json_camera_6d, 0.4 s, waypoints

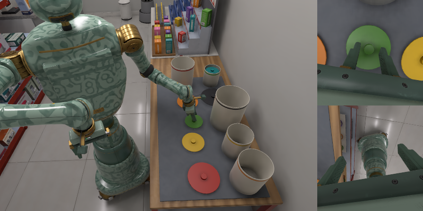R -237 164 733, 4 69 73, -92 31 -25, 110. L 224 67 1199, 37 67 64, -15 72 -67, 40. Base. Camera 982, -4 -69 -72
{"right": {"position": [-0.237, 0.164, 0.733], "rotation": [0.393, 0.657, -0.643, -0.919, 0.309, -0.245], "gripper": 0.110}, "left": {"position": [0.224, 0.067, 1.199], "rotation": [0.915, -0.155, -0.372, -0.151, 0.724, -0.673], "gripper": 0.040}, "base": [0.000, 0.000, 0.000]}

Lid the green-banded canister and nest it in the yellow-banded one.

{"right": {"position": [-0.237, 0.164, 0.733], "rotation": [0.392, 0.658, -0.643, -0.919, 0.309, -0.245], "gripper": 0.110}, "left": {"position": [0.224, 0.087, 1.220], "rotation": [0.915, -0.157, -0.371, -0.151, 0.721, -0.676], "gripper": 0.040}, "base": [0.000, 0.000, 0.000]}
